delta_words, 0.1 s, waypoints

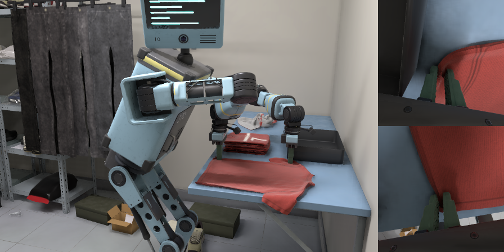R 138 526 1500, 2 100 0, -27 0 -96, 9. L 447 526 1456, 0 100 -1, -28 -1 -96, 14. Base. Camera 1361, 0 25 97, 100 0 0

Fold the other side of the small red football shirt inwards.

R down 1 tipaway 0 close 1 L down 2 away 1 tipaway 1 close 4 B500500500
